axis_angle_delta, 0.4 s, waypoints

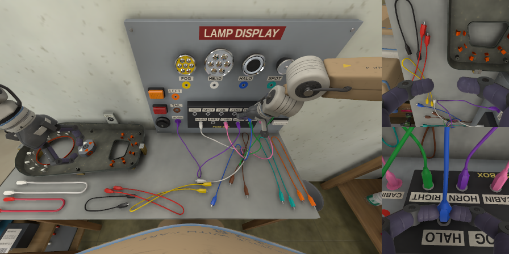R 505 -238 1026, 53 -1 -85, 1 100 0, 9, tips 0 -14 129, 0 12 130. L 323 351 1070, 4 -29 -95, 99 12 0, 26, tips 0 22 130, 0 -21 130. Base. Head 0 50. Camera 93 1 1469, 63 0 -77, 0 -100 0

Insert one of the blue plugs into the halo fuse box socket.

right position: 0.4 0.0 0.0; rotation: 0.97 -0.05 -0.23 0.1; gripper: 0.0; thumb: 0.0 0.7 -0.4; index: 0.0 -1.3 -0.8
left position: 0.0 0.0 0.0; rotation: 0.78 0.62 0.07 0.1; gripper: 2.6; thumb: 0.0 0.0 0.0; index: 0.0 0.0 0.0
base: 0.0 0.0 0.0
